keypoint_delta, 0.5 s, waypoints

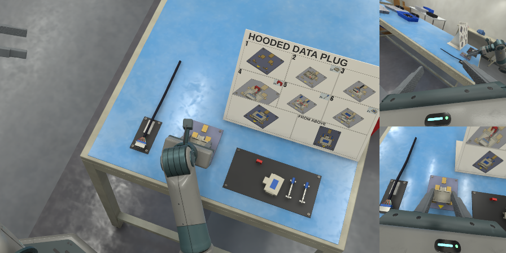R 32 1321 634, 21 79 58, 94 0 -35, 55. L -477 1165 876, 92 38 8, 25 -43 -87, 128. Base. Camera 2102, 0 89 46, 100 -1 0

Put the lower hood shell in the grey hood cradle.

R500505500510500496490500504 L500500500500500500500500500 B500500500
